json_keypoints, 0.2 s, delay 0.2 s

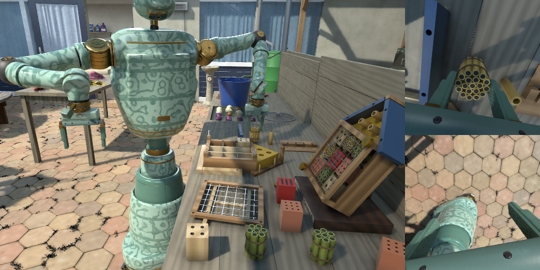R 346 -330 164, 0 0 -100, -20 -98 1, 110. L 197 462 80, -1 -1 -100, 44 90 -1, 50. Base. Camera 1301 -296 514, -87 37 -34, 39 92 1
{"right": {"points": [346.6, -329.6, 283.8, 359.5, -266.5, 163.5, 332.9, -393.7, 164.1]}, "left": {"points": [198.1, 463.1, 200.2, 212.6, 493.7, 79.9, 181.8, 430.7, 80.6]}, "base": [0.0, 0.0, 0.000]}

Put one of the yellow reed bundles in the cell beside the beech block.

{"right": {"points": [346.4, -329.8, 283.8, 359.4, -266.7, 163.5, 332.8, -393.9, 164.1]}, "left": {"points": [201.5, 460.5, 279.1, 214.4, 487.7, 158.8, 186.9, 431.6, 159.4]}}
